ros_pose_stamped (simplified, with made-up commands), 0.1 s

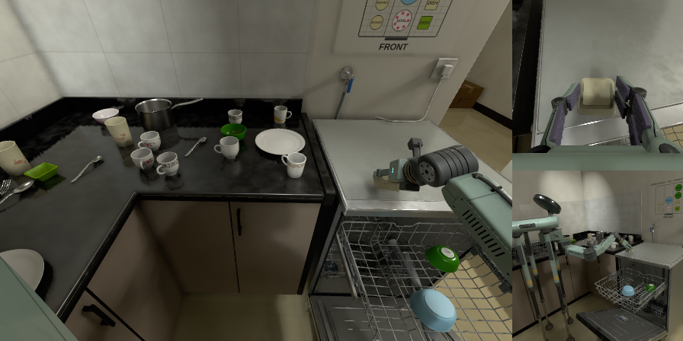R 877 -35 911, 68 23 -69, 32 -95 0, 60. Base. Head 32 39. Camera 229 45 1343, 66 41 -63, 52 -85 0
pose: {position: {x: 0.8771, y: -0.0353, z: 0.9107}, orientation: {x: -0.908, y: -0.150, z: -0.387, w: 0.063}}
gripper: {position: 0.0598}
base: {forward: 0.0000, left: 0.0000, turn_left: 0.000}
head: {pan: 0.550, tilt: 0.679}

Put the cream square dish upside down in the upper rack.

pose: {position: {x: 0.8499, y: -0.0790, z: 0.9087}, orientation: {x: -0.916, y: -0.086, z: -0.390, w: 0.036}}
gripper: {position: 0.0564}
base: {forward: 0.0001, left: 0.0001, turn_left: 0.000}
